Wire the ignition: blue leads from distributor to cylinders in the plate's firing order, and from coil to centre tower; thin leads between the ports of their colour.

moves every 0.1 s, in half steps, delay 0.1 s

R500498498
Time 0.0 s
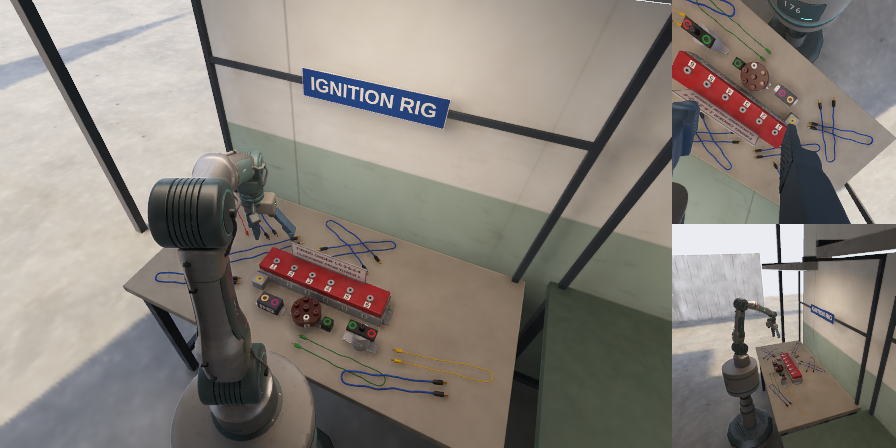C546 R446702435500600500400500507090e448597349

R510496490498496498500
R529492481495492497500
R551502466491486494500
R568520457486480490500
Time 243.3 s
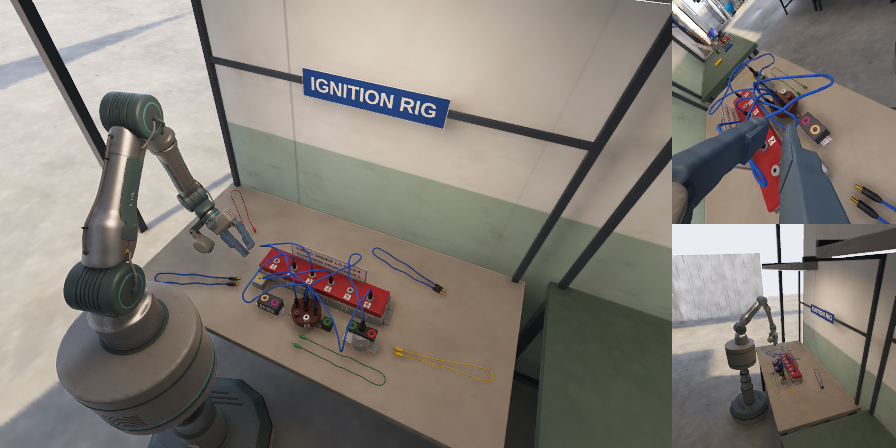C546 R429740449569557456430567477020e380613448

R475512511475472507500
R475512511475472507500
R475512511475472507500
R475514509475472507500
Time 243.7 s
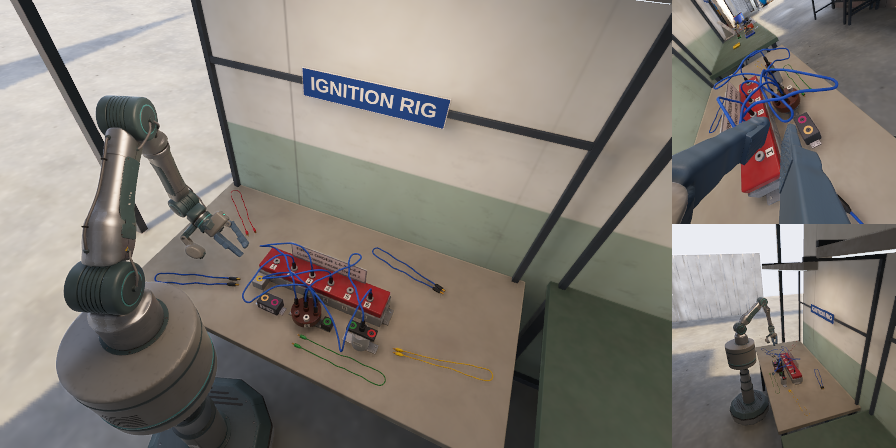C546 R423744452575553461434557451020e374617453

R475514509474472505500
R475512511474472505500
R475512511472472505500
R477510510472472503500
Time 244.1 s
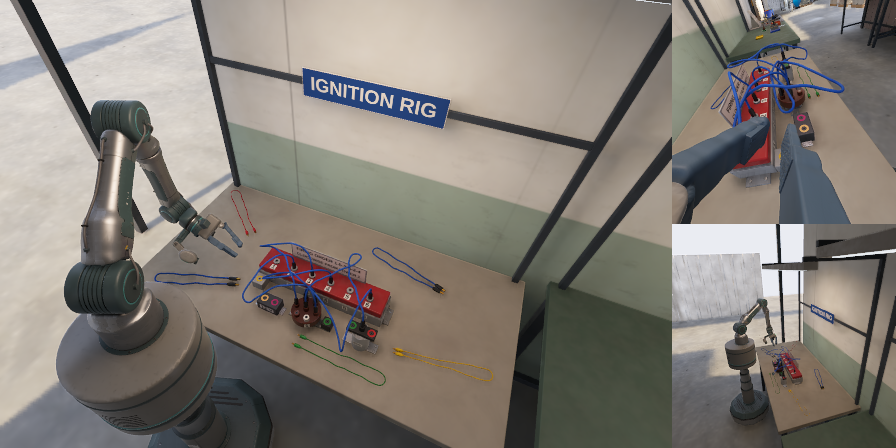C546 R418747454580549467444543429020e367622456

R477510510472472503500
R475510511474474503500
R475510511472474503500
R475508511472474501500
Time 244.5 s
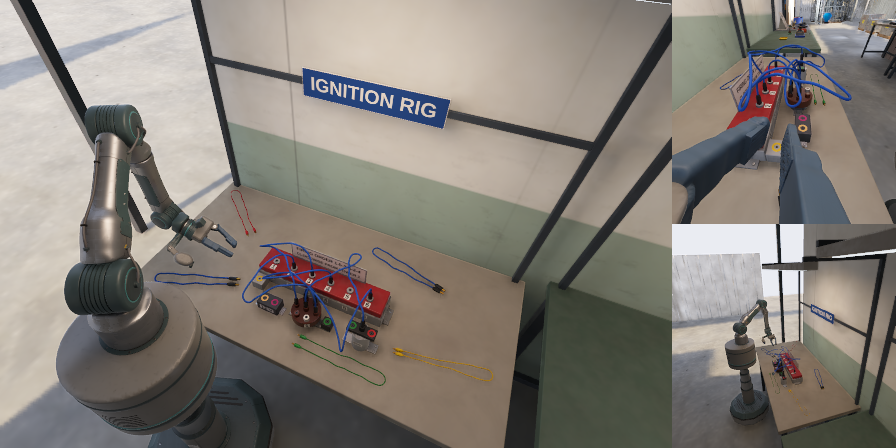C546 R413749457585545474459526413020e360626459

R477508510472472501500
R477514510472474501500
R479524510471474499500
R485552507473476499500
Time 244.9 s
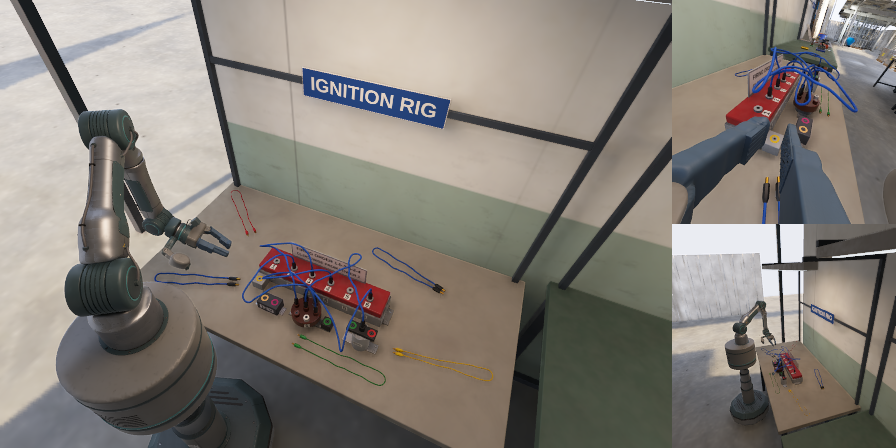C546 R408752459590541481477506403020e353631461

R491578504477480498500
R496596501486486501500
R500596498492492501500
R502584498
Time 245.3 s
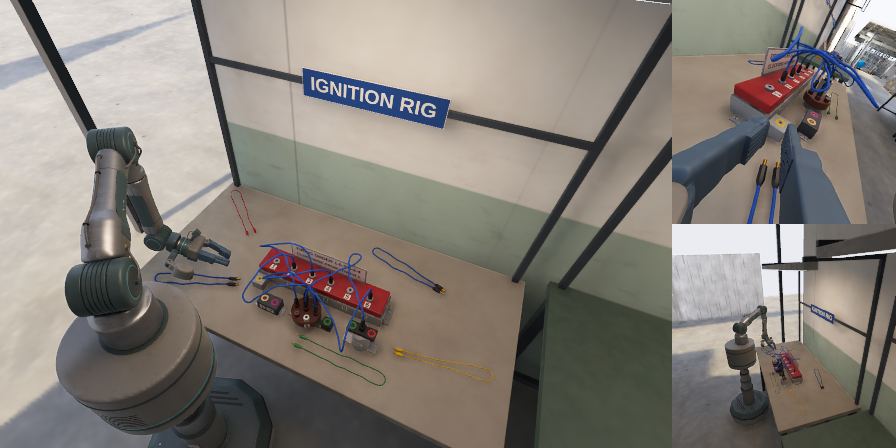C546 R406769461592537487490492401020e347648467

R502566498
R502536498
R502512498
hold
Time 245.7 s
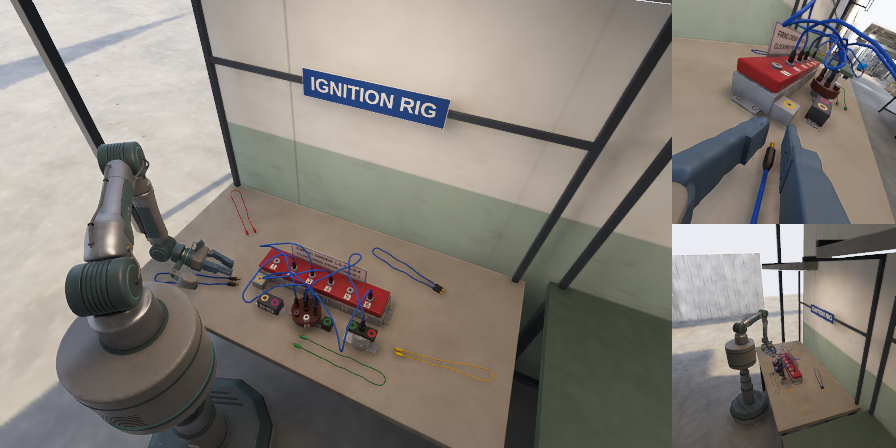C546 R406780461592537488490491401020e346662471

hold
hold
hold
R504498497
hold
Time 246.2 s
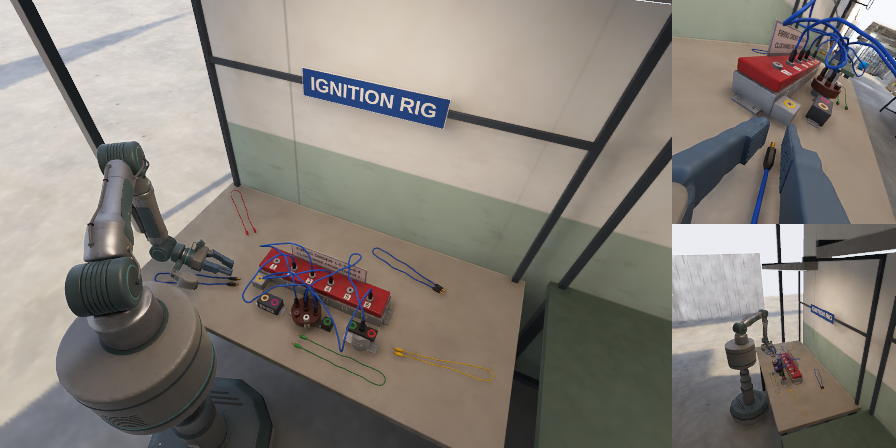C546 R406780461592538488490492401020e346662471

R504498499
hold
hold
hold
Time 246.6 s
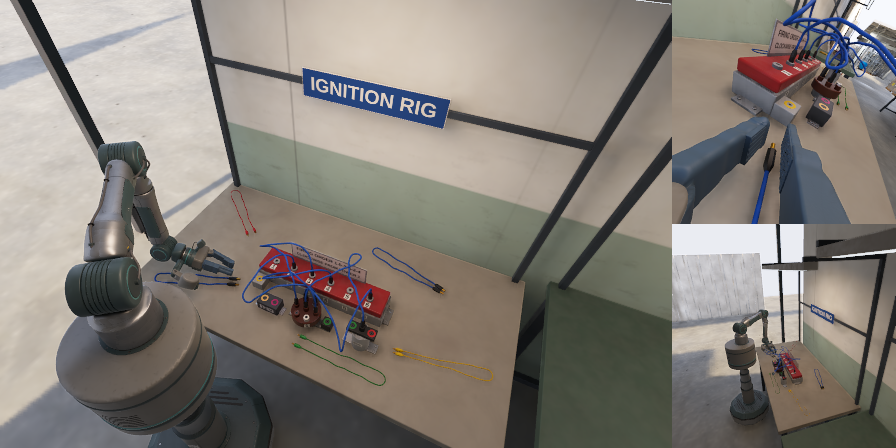C546 R407780461592538488490492401020e346662471

R497522494
R497544492
R497546492500502498500
R499532496
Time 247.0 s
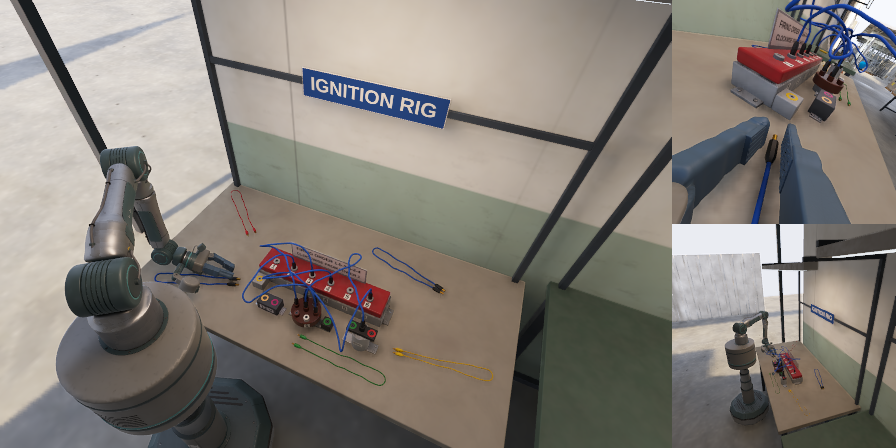C546 R406786460592537488490492401020e346666471

R500522498
R502516498
hold
R502502498500498502503
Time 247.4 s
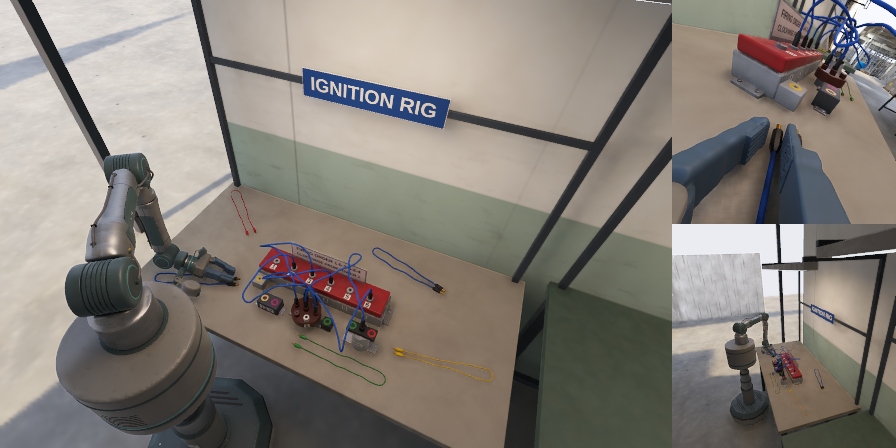C546 R406791460592536487489492401019e345673472

R502502498500498502503
R502502498498500502503
hold
hold
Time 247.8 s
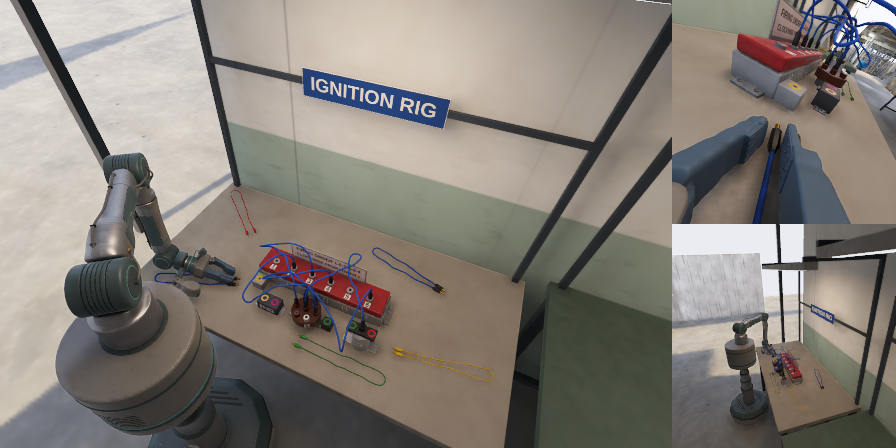C546 R406791460592537487490492401021e345672472

R502504502500500500500
hold
hold
R502502500
R502500500498498502479
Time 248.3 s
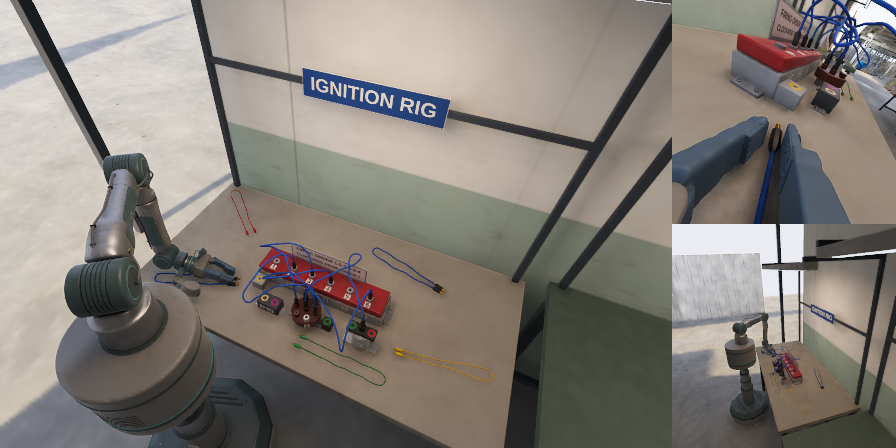C546 R406791460592537487489492401021e345673472

hold
hold
R501500496500500500500
hold
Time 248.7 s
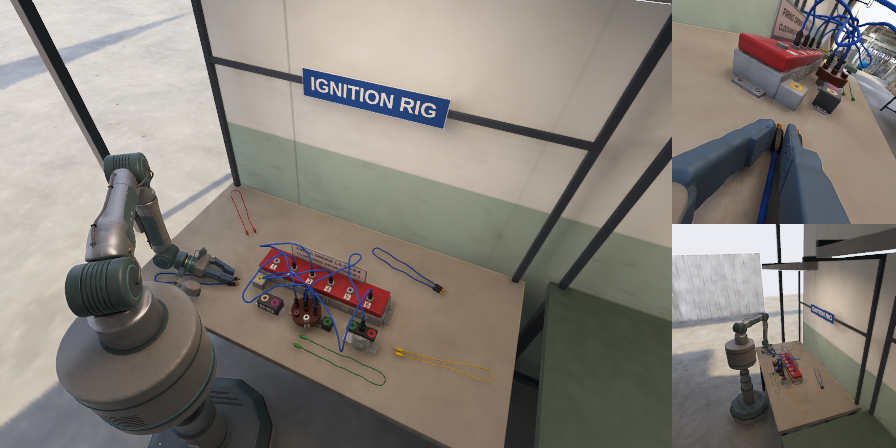C546 R406791460592537488490491401012e345672472

hold
hold
hold
R500474498
R500448498
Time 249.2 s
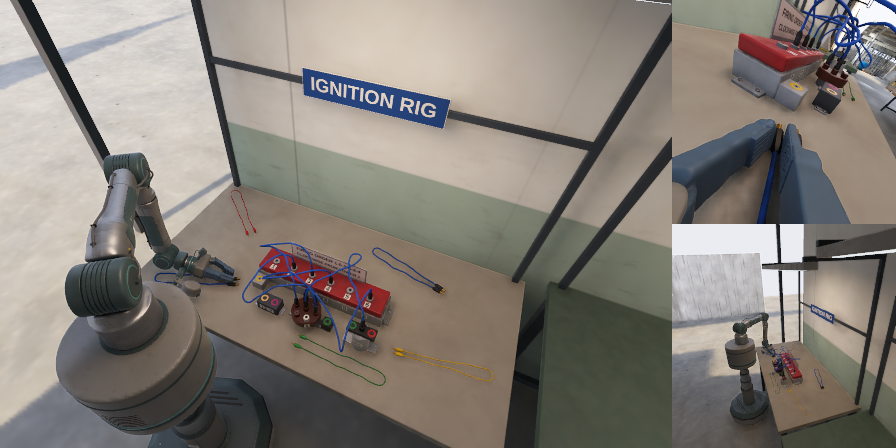C546 R406791460592537488490492401012e345672472

R500420498505504503500
R501406496509508504500
R498396500514514508500
R494394503516518509500
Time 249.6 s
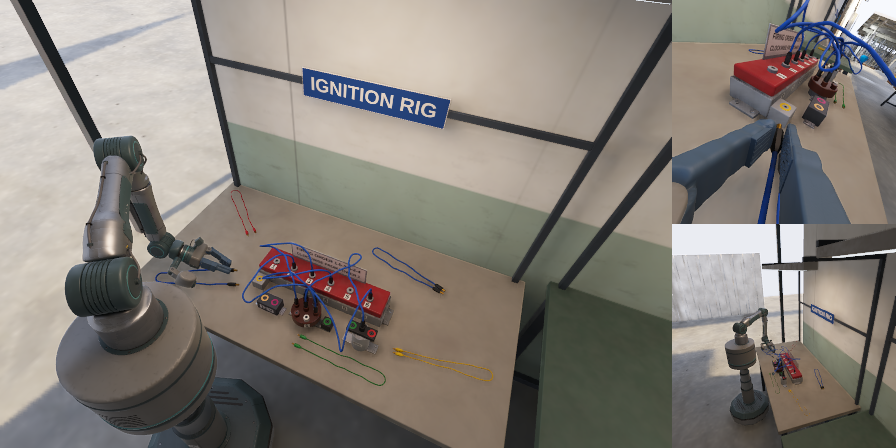C546 R406774460590541487488495401012e346657470

R489394508519520513500
R484396511521520513500
R482396515523520512500
R480396516523520512500
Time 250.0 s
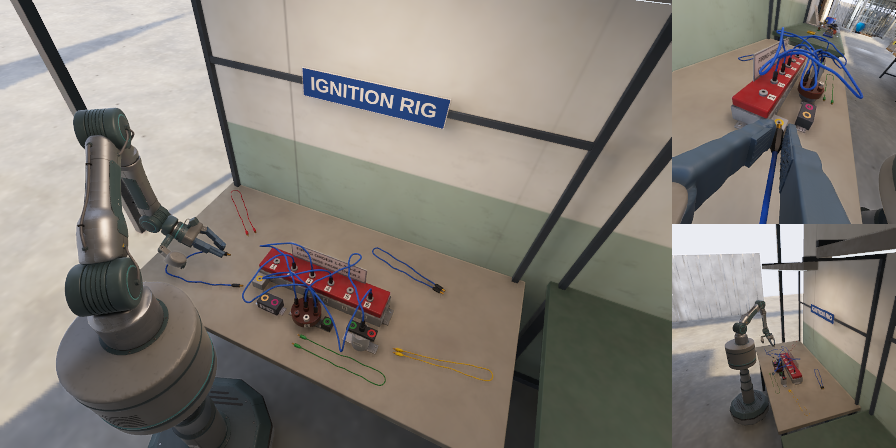C546 R403753462584551481474507404012e351629460

R482396515521520515500
R482396515521520515500
R483396517523520514500
R481396518523520512500
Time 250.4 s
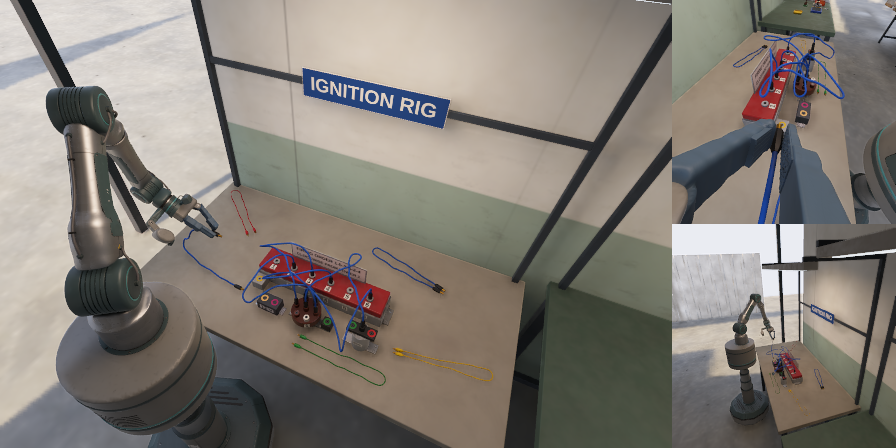C546 R399731465575563479459519411012e356607442

R481396518523518512500
R481396518523518514500
R480396516523518514500
R480396516523518514500
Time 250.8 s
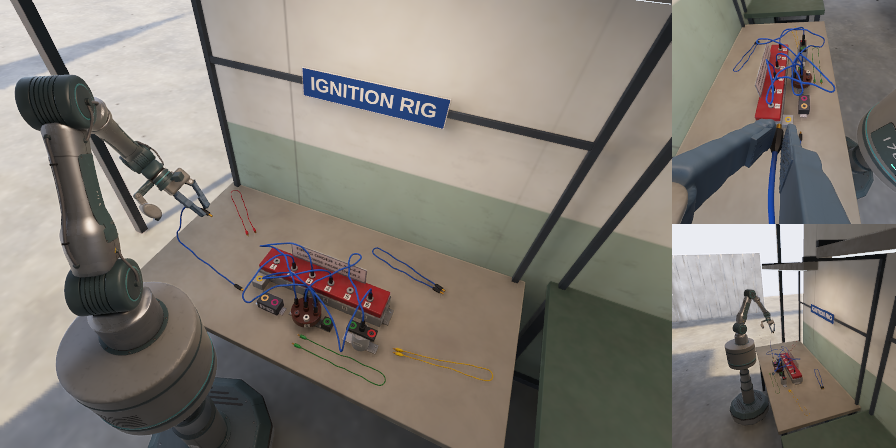C546 R395710469565574481446528421012e360592423

R483400517523518516500
R491412516523518516500
R514462508525520516500
R541516501525520516500
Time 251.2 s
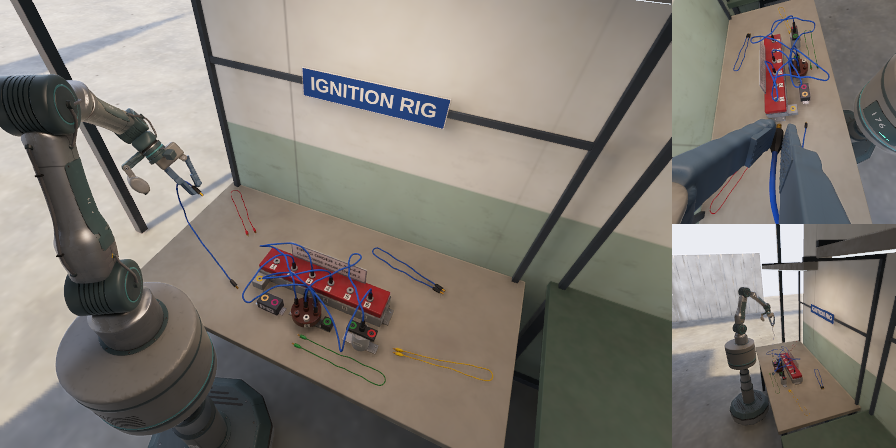C546 R392691473554583487433533434012e364584405

R560558495525518516500
R566574492525516516500
R567580488525514516500
R565580488525514516500
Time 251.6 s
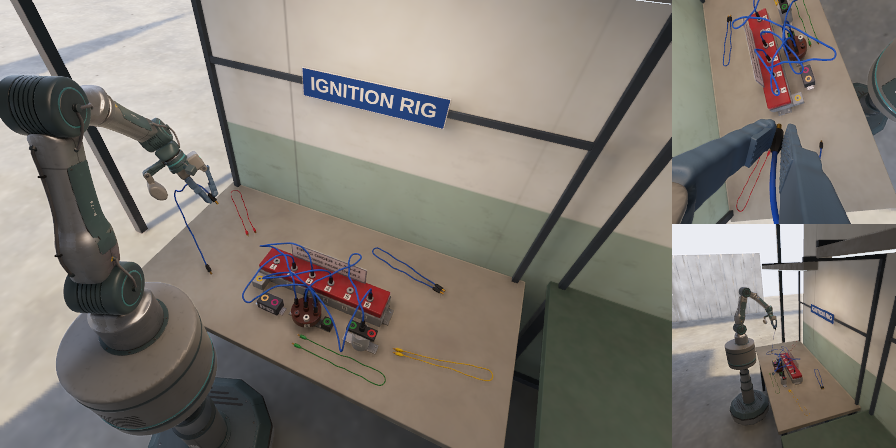C546 R404703472543590495421535450012e370583403

R561574489525514516500
R553562490521512513500
R531536492514508508500
R509514494
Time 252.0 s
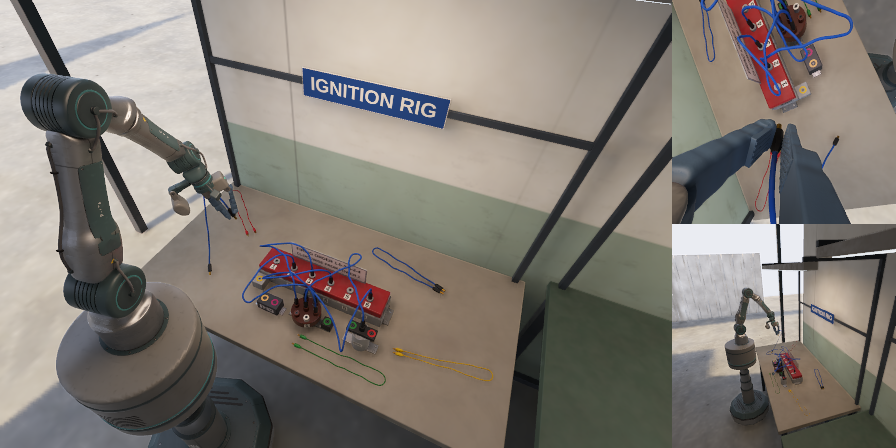C546 R416718471533594506413533463012e377585407

hold
hold
hold
hold
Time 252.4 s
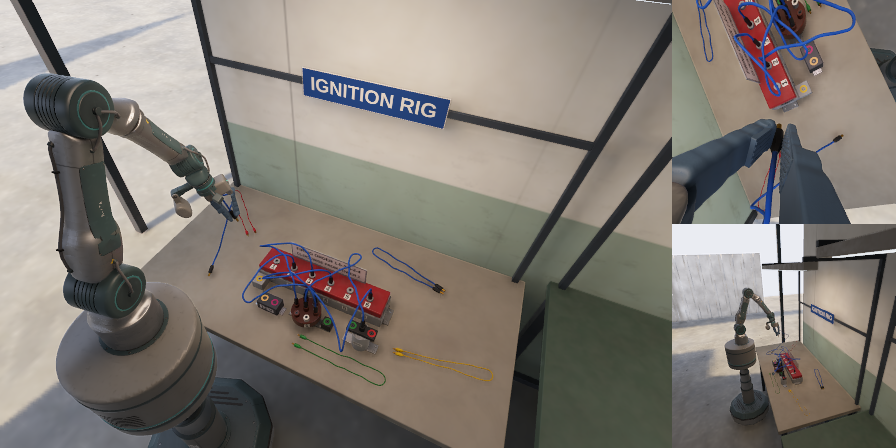C546 R416719470533594507413533464012e378585407

hold
hold
hold
hold
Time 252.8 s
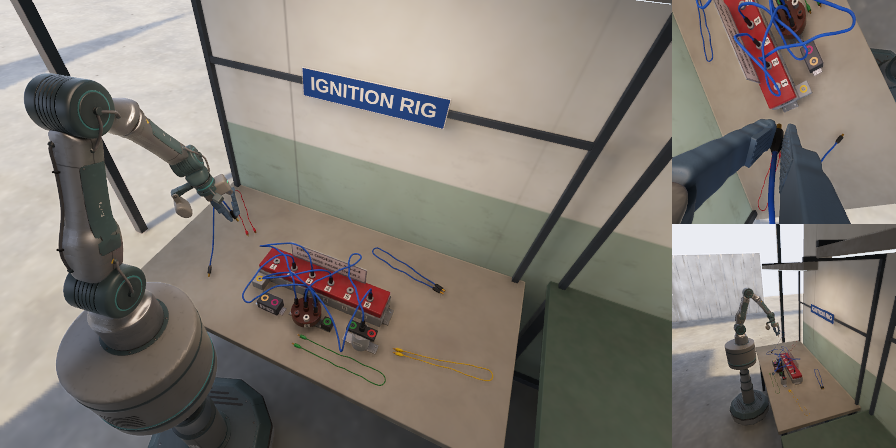C546 R416719470533594507413533464012e378585408

hold
hold
hold
hold
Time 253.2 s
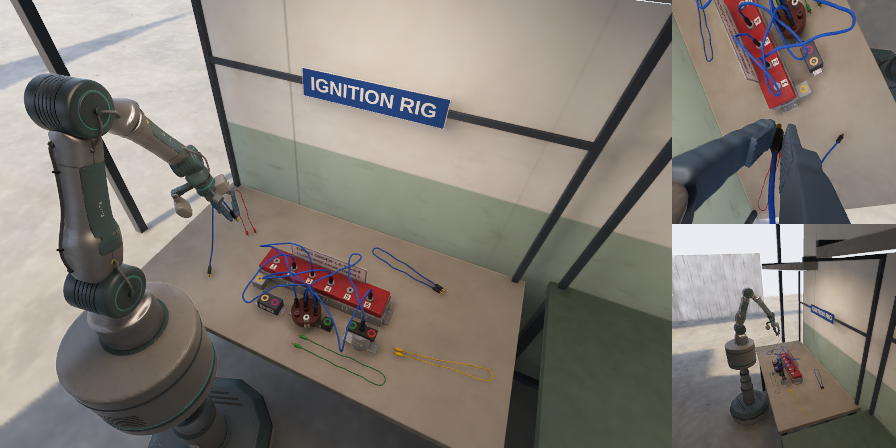C546 R416719470533594507413533464012e378585408

hold
hold
hold
R501516494500502510500
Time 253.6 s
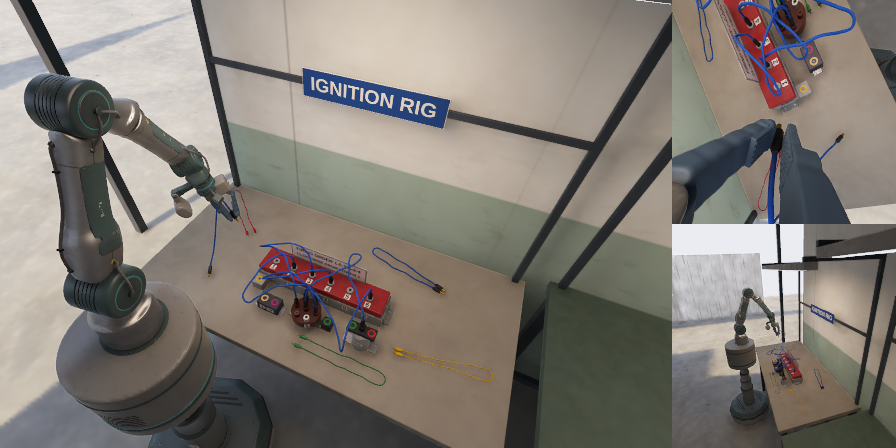C546 R416719470533594507413533464012e378585408

R504538487500504520500
R507556482501506528500
R507562481506506531500
R505566481512508532500
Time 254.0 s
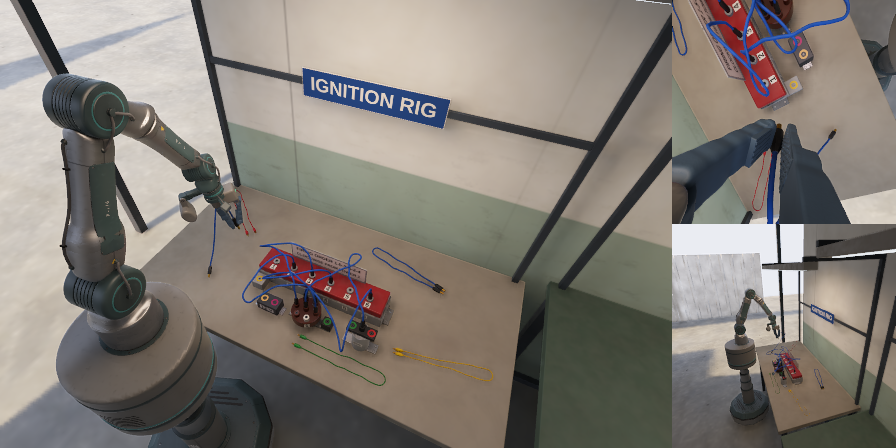C546 R417728468519598506408520466012e383587411

R505566481516510530500
R507556484516508523500
R506542489515508516500
R504536489512506512500
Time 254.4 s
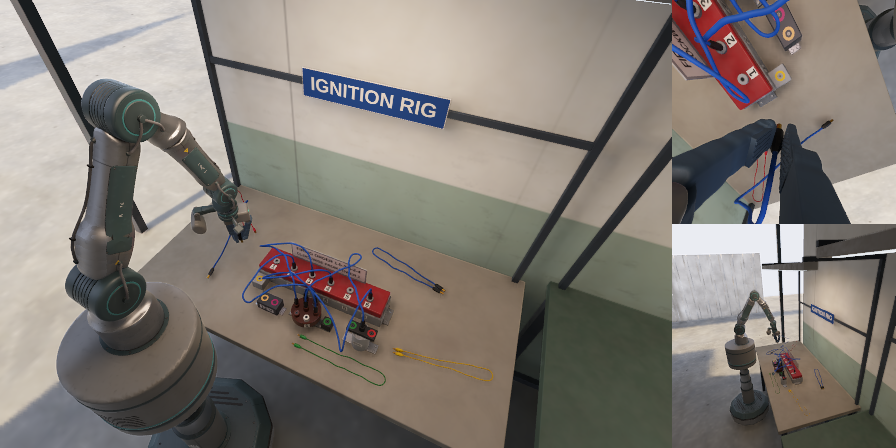C546 R419741465500599515404504473012e394592417

R502534489512506510500
R507528493510506508500
R509520494509506504500
R508518497509506503500
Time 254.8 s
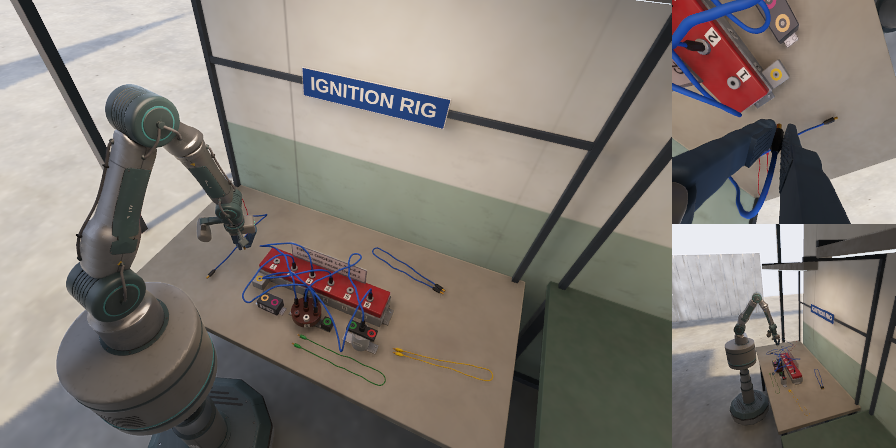C546 R420748464494597522402499478012e402597420

R507518495509506503500
R511524494509506504500
R519532494511508506500
R542538498515514505500
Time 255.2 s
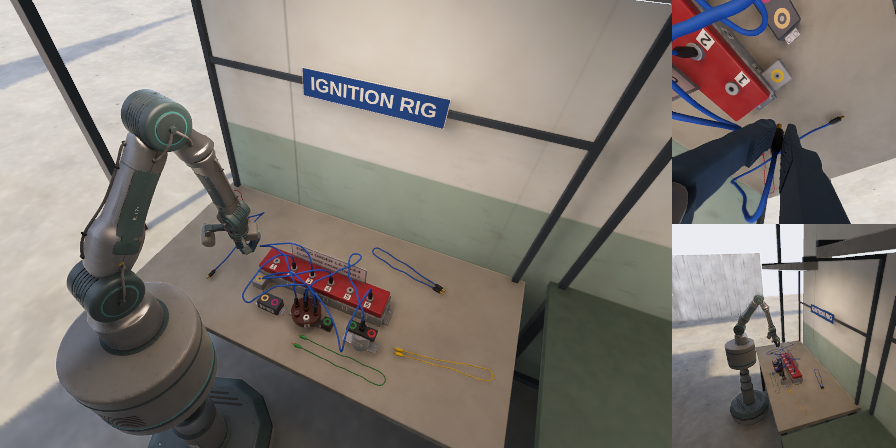C546 R423753463493596528402498482012e408600421

R565538502517518503500
R576526507512514500500
R571510510
R557502510
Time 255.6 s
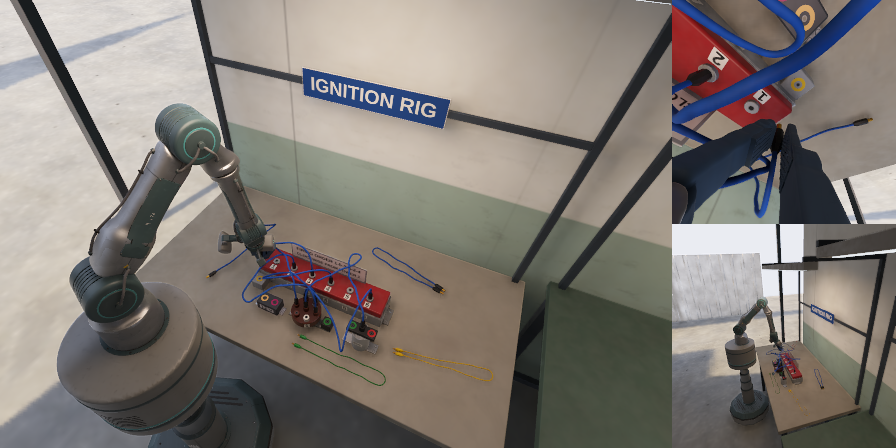C546 R437760464493592538400496492012e421608422

R542504509
R525504504
hold
hold
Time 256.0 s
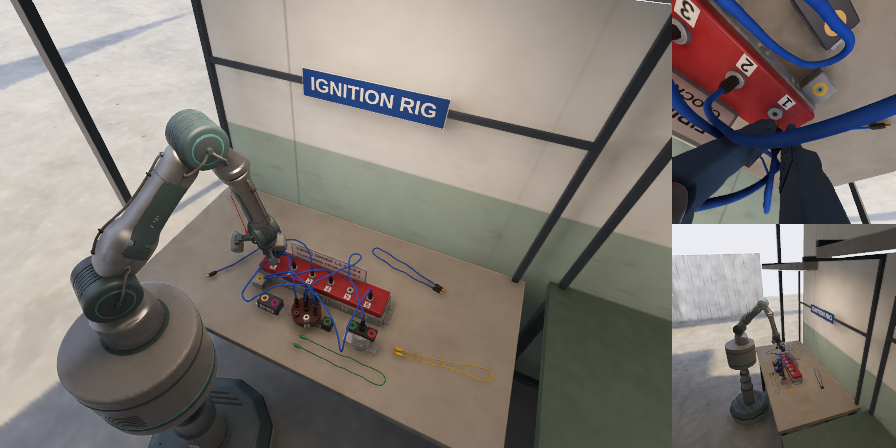C546 R445761466494593537400497492012e425611422

R496496499
hold
hold
hold
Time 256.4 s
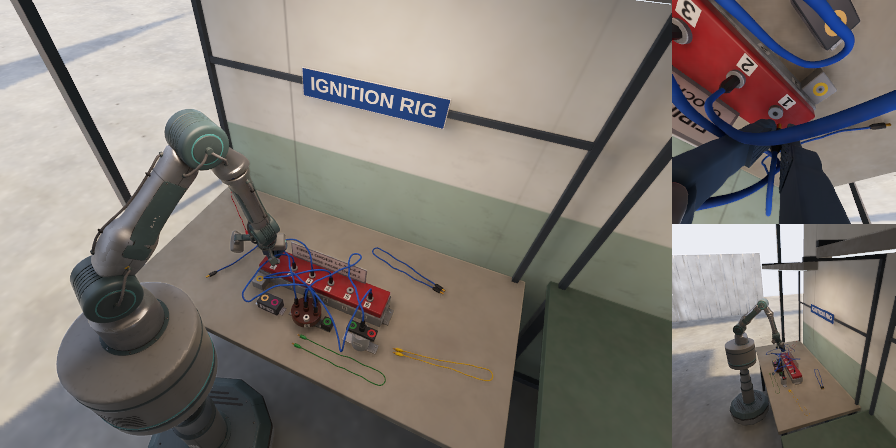C546 R444761466494593537400497492012e425611422

hold
hold
hold
hold
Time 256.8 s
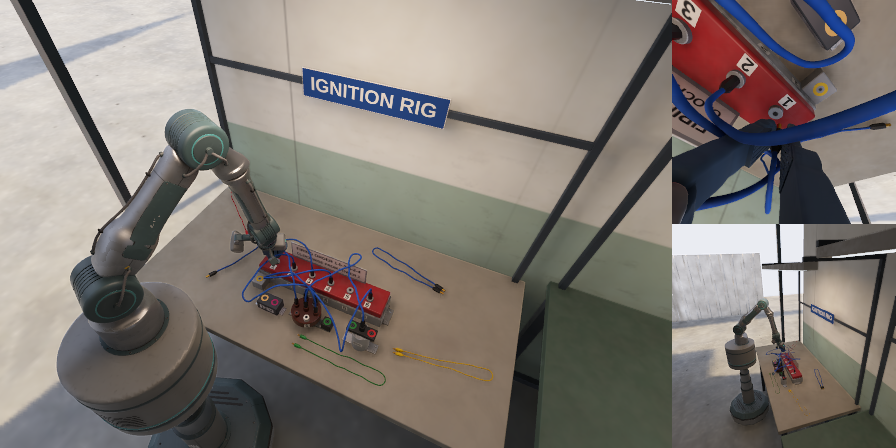C546 R444761466494593537400497492012e425611422

hold
hold
R506514501500500502500
R515528503
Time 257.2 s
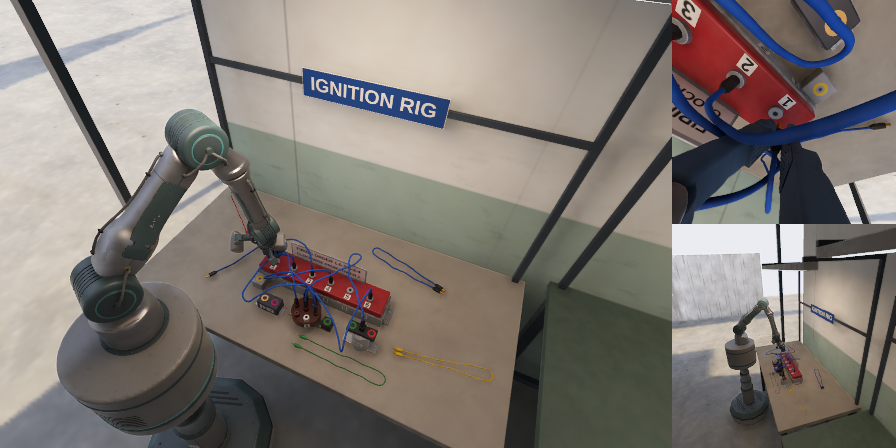C546 R444761466494593537400497492012e425611422

R513530502502500502500
R504516499
R498508498
R498504498
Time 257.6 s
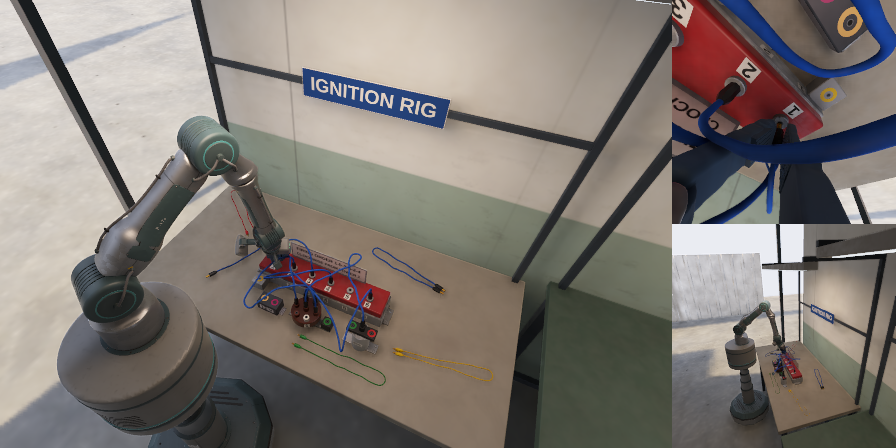C546 R447766466493592538400496492012e429616423

R498504498500500500500
hold
R497502496
hold
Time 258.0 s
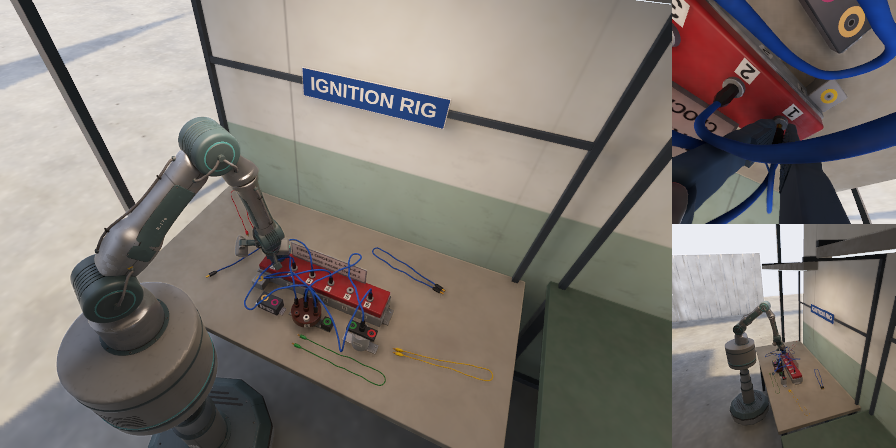C546 R447767466493592538400496492012e430617424

R500502498
R498502500
hold
hold
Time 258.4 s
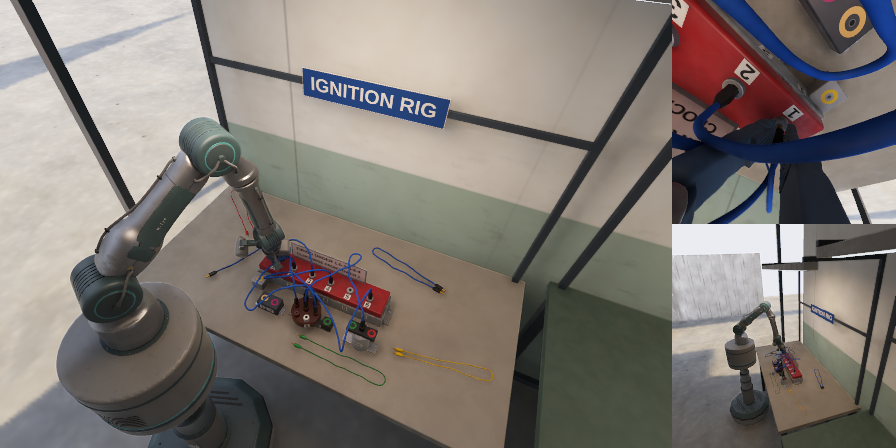C546 R447768466493592538400496492012e430618424

hold
R498500498
R498502498
R498506498
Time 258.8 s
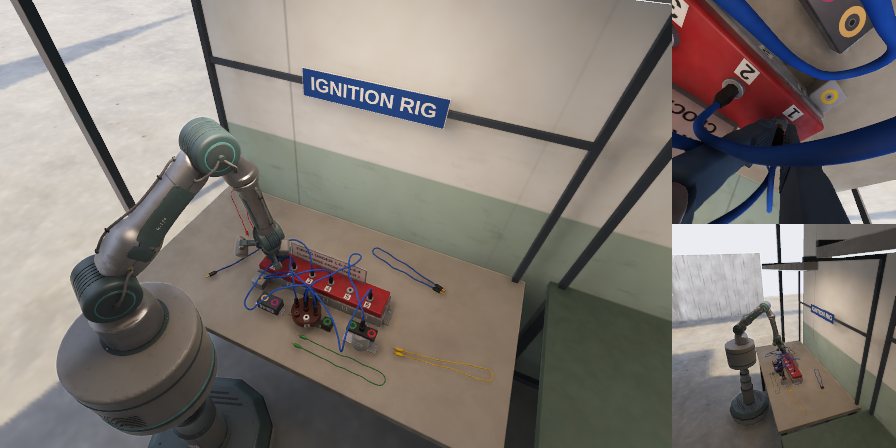C546 R447768466493592538400496492012e430618424

R498512500
R498518500
R498520500
R498526500
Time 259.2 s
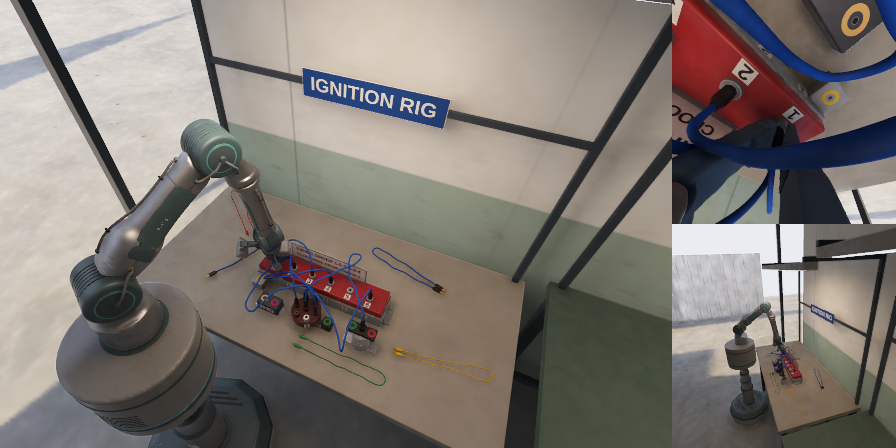C546 R447769467493592539400496491012e431619425

R498532500
hold
hold
hold
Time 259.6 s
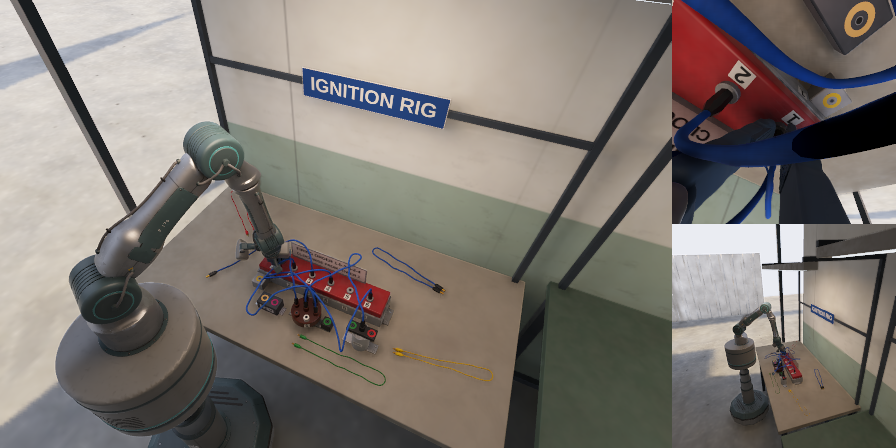C546 R447771467493592539400497491012e432621426

hold
hold
hold
hold
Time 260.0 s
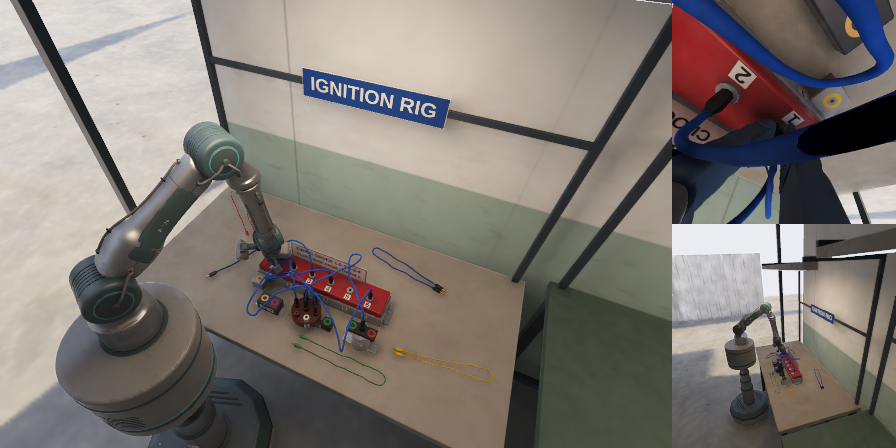C546 R447771467494592539400497491012e432621426

R498510500
R498504500
R498498498
R498494498
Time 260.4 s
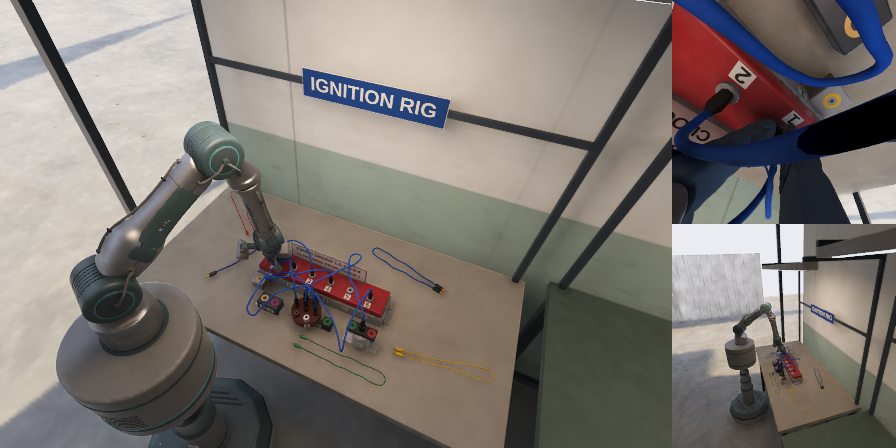C546 R447771466493592539400496491012e432621426

R498492498
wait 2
R498494498
R498496498500500500510
R498498498500500500507
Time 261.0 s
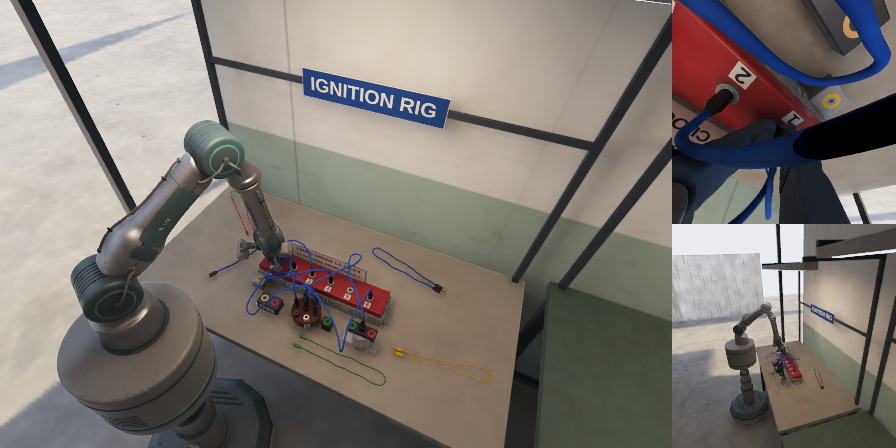C546 R447771466493592538400496492012e431620426

hold
R500498498
R500496498
R497490496
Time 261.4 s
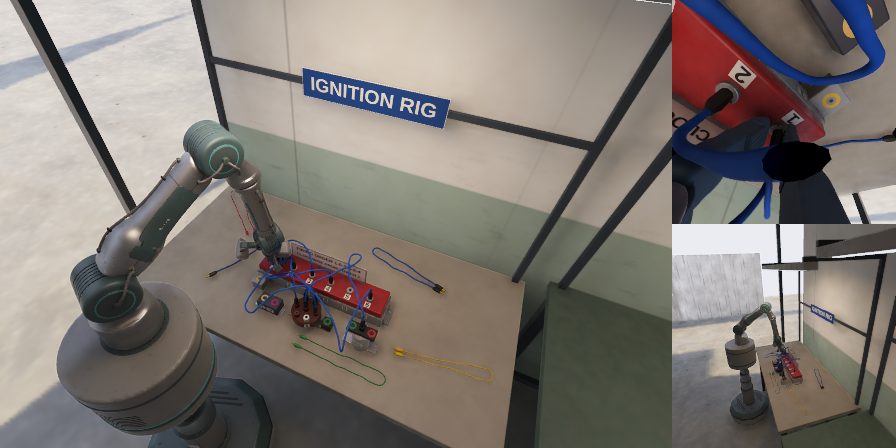C546 R447771467493592537400496491019e431620426

R495480495
R497468492
R497456492
R497438494
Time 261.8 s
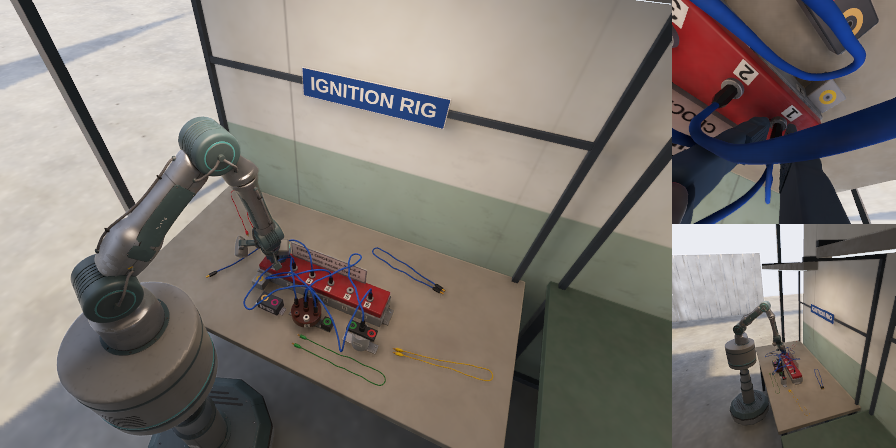C546 R446766466493592538400496492019e430617424

R497426496500502502500
R498426498499502504500
R498436498497504509500
R498442498496506509500
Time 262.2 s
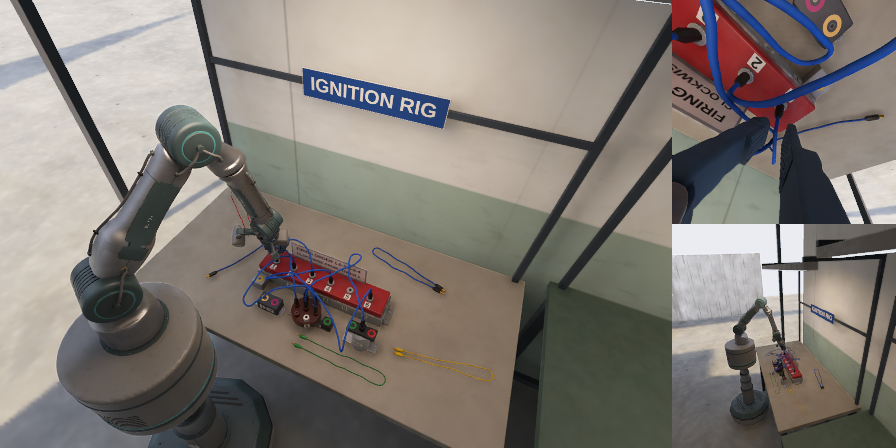C546 R446752465492592537400494493019e423607418

R496438499496506511500
R494418499493508516500
R493398497488512523500
R483400495485514527500
